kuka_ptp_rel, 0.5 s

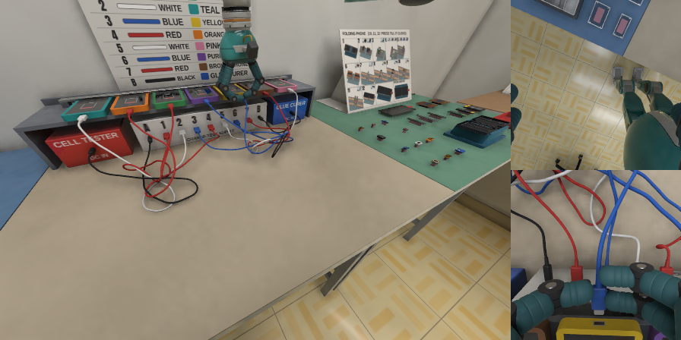R joints 62 61 -47 77 76 -95 -48, 521 -379 115, 0 -4 -100, 30 95 -4, 5, tips 0 -10 128, 12 10 129, -12 14 130. L joints -5 145 30 86 -36 100 -70, 346 331 490, 0 0 -100, 0 -100 0, 126, tips 0 75 145, 12 -74 147, -12 -74 147. Torso joints 489. Base. Head -46 39. Camera 168 -61 258, 54 -56 -63, -72 -70 0

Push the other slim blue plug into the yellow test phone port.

R: PTP_REL {A1 0.90, A2 -1.17, A3 -0.31, A4 -3.11, A5 -0.52, A6 0.22, A7 -1.28}
R: GRIP(0.0)
